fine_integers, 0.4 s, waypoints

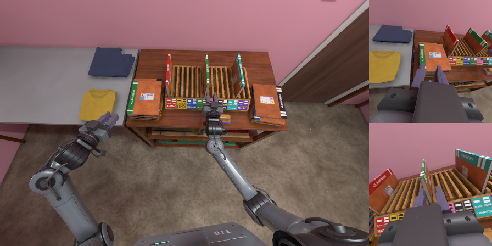R 592 -206 168, 97 -18 -17, -19 -98 -6, 28. L 495 273 255, 83 -34 -44, -37 -93 1, 28. Base. Camera 215 -8 789, 36 -5 -93, -14 -99 0
59227,-20608,16807,23283,-2882,19758,2765,49463,27306,25497,24572,-4711,15355,2779,0,0,0

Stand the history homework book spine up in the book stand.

56927,-31854,19956,25661,-9614,18492,2765,49524,27287,25524,24571,-4704,15369,2779,-5,14,3
